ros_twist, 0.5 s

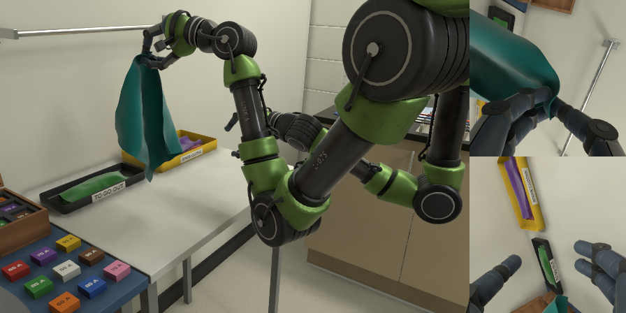R 592 -162 171, 82 -1 -57, -56 18 -81, 59, tips 0 -39 146, 12 38 147, -12 38 147. L 665 85 426, 88 -1 -47, 46 18 87, 0, tips 0 6 146, 12 -5 146, -12 -1 147. Base. Camera -16 733 549, 52 -77 -37, -82 -57 2

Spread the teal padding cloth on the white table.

right_twist: {linear: {x: 0.000, y: 0.000, z: 0.000}, angular: {x: 0.00, y: 0.00, z: 0.00}}
right_gripper: {position: 0.060}
right_thumb: {thumb_x: 0.000, thumb_y: 0.000, thumb_z: 0.000}
right_index: {index_x: 0.000, index_y: 0.000, index_z: 0.000}
right_middle: {middle_x: 0.000, middle_y: 0.000, middle_z: 0.000}
left_twist: {linear: {x: 0.000, y: 0.000, z: 0.000}, angular: {x: 0.00, y: 0.00, z: 0.00}}
left_gripper: {position: 0.000}
left_thumb: {thumb_x: 0.000, thumb_y: 0.000, thumb_z: 0.000}
left_index: {index_x: 0.000, index_y: 0.000, index_z: 0.000}
left_middle: {middle_x: 0.000, middle_y: 0.000, middle_z: 0.000}
cmd_vel: {linear: {x: 0.000, y: 0.000}, angular: {z: 0.000}}
